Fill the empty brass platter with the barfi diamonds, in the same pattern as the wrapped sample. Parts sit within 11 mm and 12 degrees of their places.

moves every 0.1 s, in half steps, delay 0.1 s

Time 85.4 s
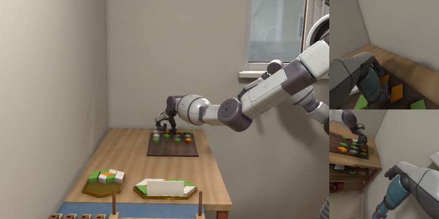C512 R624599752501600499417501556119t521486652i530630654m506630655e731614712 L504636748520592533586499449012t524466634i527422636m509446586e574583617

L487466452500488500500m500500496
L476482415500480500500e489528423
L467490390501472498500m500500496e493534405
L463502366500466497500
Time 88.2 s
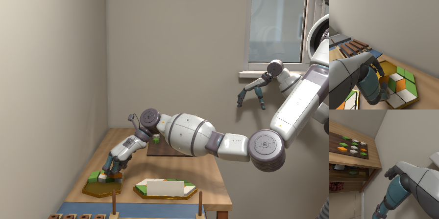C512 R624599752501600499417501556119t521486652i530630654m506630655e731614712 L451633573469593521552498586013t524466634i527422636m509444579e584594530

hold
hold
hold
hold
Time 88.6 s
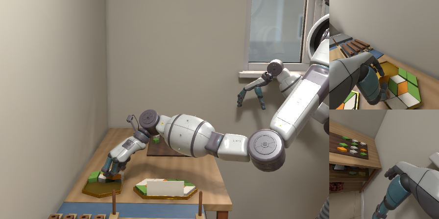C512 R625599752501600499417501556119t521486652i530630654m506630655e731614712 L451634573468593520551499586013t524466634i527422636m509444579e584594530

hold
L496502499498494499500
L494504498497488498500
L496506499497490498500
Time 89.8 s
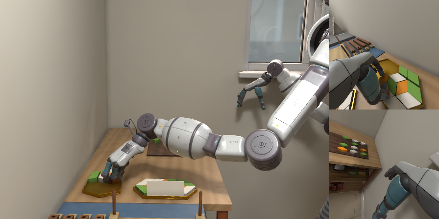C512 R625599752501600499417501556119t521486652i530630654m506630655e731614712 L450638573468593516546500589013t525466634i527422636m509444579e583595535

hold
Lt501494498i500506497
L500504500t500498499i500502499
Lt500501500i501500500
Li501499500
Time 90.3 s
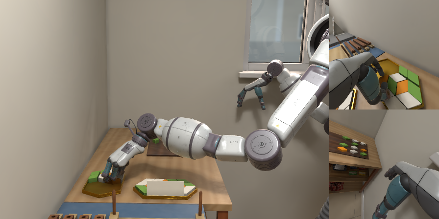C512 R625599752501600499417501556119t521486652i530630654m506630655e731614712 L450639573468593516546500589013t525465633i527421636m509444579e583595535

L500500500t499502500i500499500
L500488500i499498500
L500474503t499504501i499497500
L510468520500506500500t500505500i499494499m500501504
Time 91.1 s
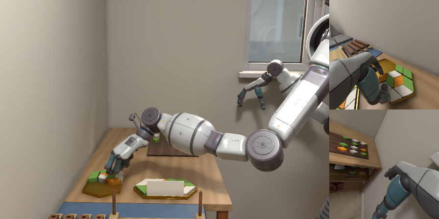C512 R624599752501600499417501556119t521486652i530630654m506630655e731614712 L456633583470593520556500583020t524470633i526414635m509446588e585597532

L571500620503542500500e525516494
L573502621503544500500e520514498
L573502621501544498500m500500501e514512501
L571500623501542498500e509510507
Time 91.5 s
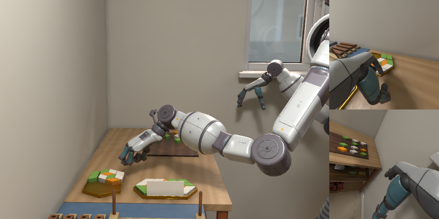C512 R625599752501600499417501556119t521486652i530630654m506630655e731614712 L471633607477593528577500564019t524470633i526414635m509446592e589599532

L573500624503542500500e506510512
L573500624503544500500e503508515
L573500624503544500500e500508520
L573498624504544498500e495506526
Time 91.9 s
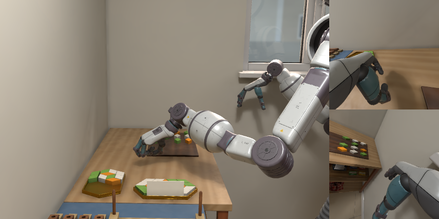C512 R624599752501600500417501556119t521486652i530630654m506630655e731614712 L488633636487593534594500535020t524470633i526414635m509446593e590601535

L573500624504544498500e492506532
L570500624501544498500e489504537
L572500625501544498500e487504543
L572500625503544500500e486504547
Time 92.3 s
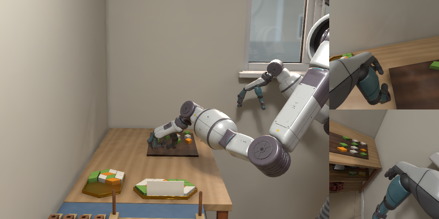C512 R624599752501600500417501556119t521486652i530630654m506630655e731614712 L501633658497593536600500509020t524470633i526414635m509446593e588602543

L572500625503544500500e485504552
L572500625503542500500e483502558
L570498624503542500500
L569498623503542500500
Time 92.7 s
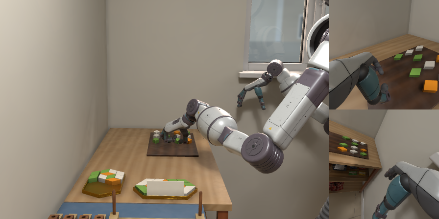C512 R625599752501600500417501556119t521486652i530630654m506630655e731614712 L517633683508593536598500479020t524470633i526414635m509446593e585603555

L566500616501542498500
L556508600501534498500
L545514579503526500500
L527516549503516500500
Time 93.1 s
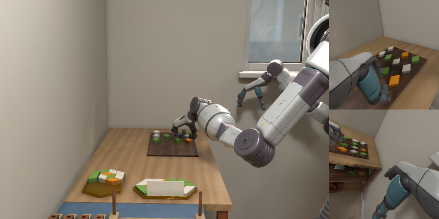C512 R624599752501600500417501556119t521486652i530630654m506630655e731614712 L530634705517593532589499454020t524470633i526414635m509446593e583603568

L514510524501510498500e493496512
L504504508501504498500
hold
hold
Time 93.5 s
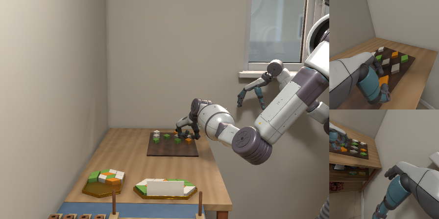C512 R624599752501600499417501556119t521486652i530630654m506630655e731614712 L533636709520593532586499449020t524470633i526414635m509446593e582602570

hold
hold
L498510499t500498500i500502500
L498518499t500495500i500505500
L498516499
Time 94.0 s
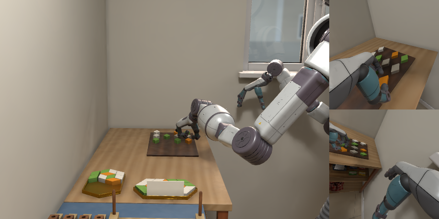C512 R625599752501600499417501556119t521486652i530630654m506630655e731614712 L533637709520593532586499449018t524469633i526415635m509446593e582603569

Li500505500
Li501505500
Lt500503500i500501500
Lt500500498i500502498m500500499
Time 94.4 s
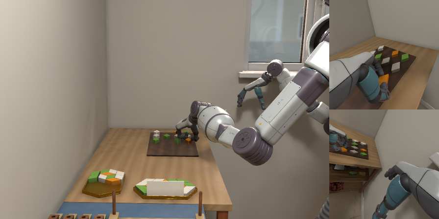C512 R624599752501600499417501556119t521486652i530630654m506630655e731614712 L532638709520593532586499449013t524466634i526420636m509446593e582603569

Lt501496497i501504497m500501496
Lt501492497i502508497
Li501508498m500500496
Lt500493498m500500496
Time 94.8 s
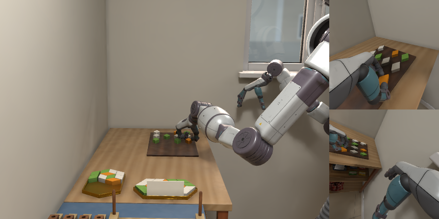C512 R624599752501600499417501556119t521486652i530630654m506630655e731614712 L532638709520593532586499449012t525466633i527420635m509447589e582603569

Lm500500496
Lm500500496
hold
L500486500m500500496
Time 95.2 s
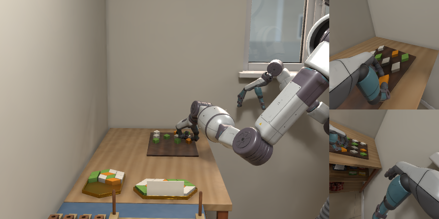C512 R624599752501600499417501556119t521486652i530630654m506630655e731614712 L532638709520593532586499449012t525466634i526421635m509446584e582603569

L498466499
L488456486502494501500
L474462465500488500500m500499498
L455480434500478500500
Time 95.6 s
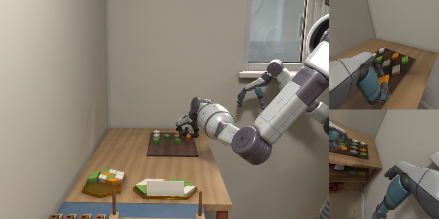C512 R624599752501600499417501556119t521486652i530630654m506630655e731614712 L531632707518593533587500451012t524466634i526421635m509446581e581602567

L437490409500470500500e503496441
L427502389500464500500m500498499e507496429
L416500380500462500500
L416502378498460499500
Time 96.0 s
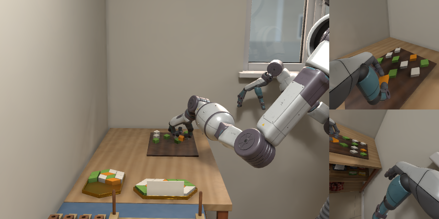C512 R624599752500600499417501556119t521486652i530630654m506630655e731614712 L518630689511592536596500471013t524466634i526421635m509444579e583601554

L414502376498460499500
L416500378500458500500e509492446
L414502376499458502500e507490449
L414500376499458502500e503490457
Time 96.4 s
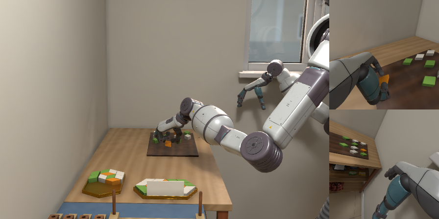C512 R625599752500600499417501556119t521486652i530630654m506630655e731614712 L500630664501592539600499499013t524466634i526421635m509444579e585600542

L414502376498458499500e503492464
L414502376498458499500e501490470
L413500378497460500500e500490477
L413502378497460500500e496488482
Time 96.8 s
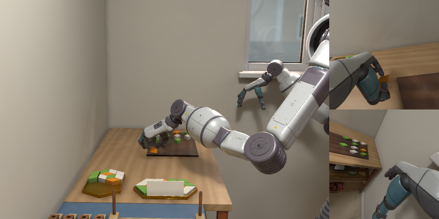C512 R624599752500600499417501556119t521486652i530630654m506630655e731614712 L479630635489592537595498531013t524466634i526421635m509444579e585598535

L413502378497458500500e491488488
L413502378499458502500e488488493
L413502378499458502500e484488498
L413502378497458500500e478484505
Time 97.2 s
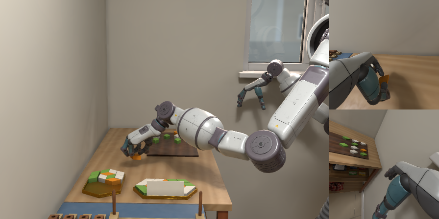C512 R625599752501600499417501556119t521486652i530630654m506630655e731614712 L464630613481592533584498554013t524466634i526421635m509444579e583595533

L412500379497458500500e473480512
L413500381497458500500e469478516
L416502383499460502500e465478521
L428512400499466502500e467480522
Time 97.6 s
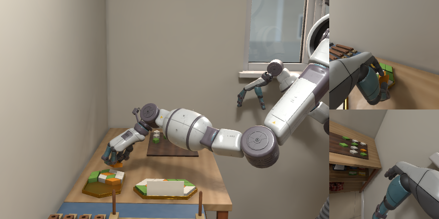C512 R625599752501600499417501556119t521486652i530630654m506630655e731614712 L446630588473593526565498576013t524466634i526421635m509444579e577591536

L442520421497472500500e471482523
L463524450497480500500
L480516474
L492506491499496502500
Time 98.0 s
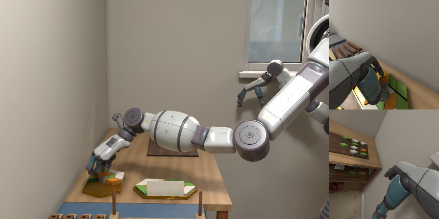C512 R624599752501600499417501556119t521486652i530630654m506630655e731614712 L435634574469593521552498586013t524466634i526421635m509444579e573588539

L500502497
hold
hold
hold
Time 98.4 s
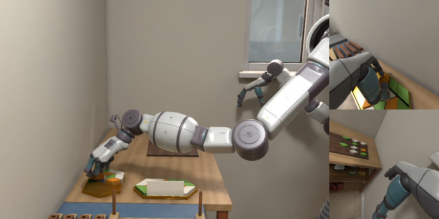C512 R625599752501600499417501556119t521486652i530630654m506630655e731614712 L435634573468593520551499586013t524466634i526421635m509444579e573588540

L498504499498498499500
L498508499498496499500
L498516499
L500522500
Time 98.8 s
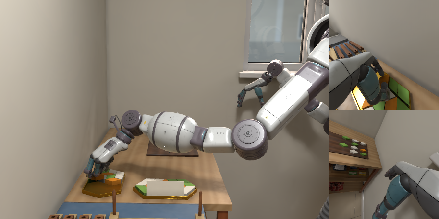C512 R624599752501600499417501556119t521486652i530630654m506630655e731614712 L434636573468593519549499587013t524466634i526421635m509444579e572588541

L500520503
L501512506
L501504506
hold
